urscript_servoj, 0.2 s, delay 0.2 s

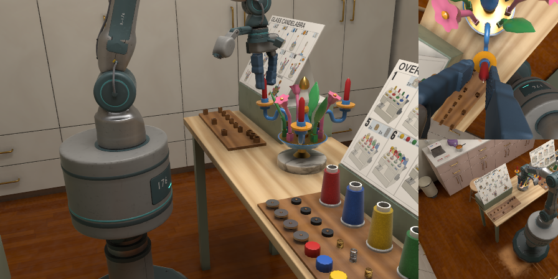R joints -28 9 114 -5 55 -113, 439 192 994, 8 -5 -100, -59 -81 -1, 27. Torso joints 90. Base. Camera 735 -1112 1330, -32 88 -36, 94 33 -5
servoj([-0.4815, 0.1525, 1.9870, -0.0954, 0.9561, -1.9735])
rq_move(180)
set_torso([0.090])
set_base([0.000, 0.000, 0.0000])

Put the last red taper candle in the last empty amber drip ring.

servoj([-0.4542, 0.0970, 1.9202, -0.0865, 1.0756, -2.0145])
